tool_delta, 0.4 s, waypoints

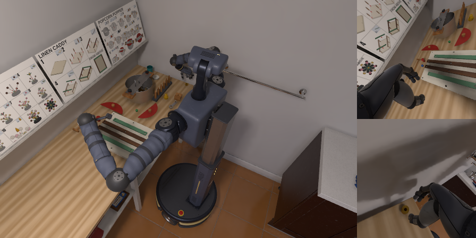R 145 1154 1487, 6 100 8, 98 -7 17, 41, tips 15 19 124, 23 74 126, 6 75 125, -10 40 66, -22 39 59. L -391 967 749, 0 100 0, 39 0 -92, 41, tips 16 -19 124, 24 -75 125, 6 -75 125, -10 -41 66, -21 -39 60. Base. Camera 2090, 5 75 66, 100 -7 0

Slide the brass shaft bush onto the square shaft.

R500504553500500505500t500500500i500500500m500500500r500500499l500500500 L500500500500500500501t500500500i499499499m500500500r500500499l501500499 B500500500
